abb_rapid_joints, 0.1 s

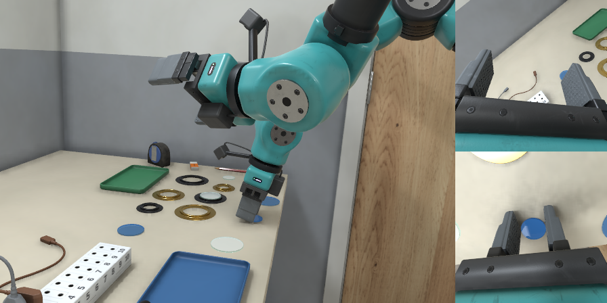R joints -11 59 87 142 -29 23, 673 8 18, 24 9 -97, 31 -95 -1, 34. L joints -3 25 128 1 -54 124, 649 264 279, 99 -10 -13, -16 -80 -58, 94. Camera 283 725 333, 52 -82 -23, -84 -54 6
T_ROB_R: MoveAbsJ [-11.4,58.5,86.6,142.4,-28.6,23.2], vmax, fine, tool0;
T_ROB_R: g_MoveTo 34.4;
T_ROB_L: MoveAbsJ [-3.5,25.1,127.7,0.8,-53.8,123.9], vmax, fine, tool0;
T_ROB_L: g_MoveTo 94.0;

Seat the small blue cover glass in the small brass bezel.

T_ROB_R: MoveAbsJ [-11.5,56.5,86.3,144.7,-30.5,20.9], vmax, fine, tool0;
T_ROB_R: g_MoveTo 31.4;
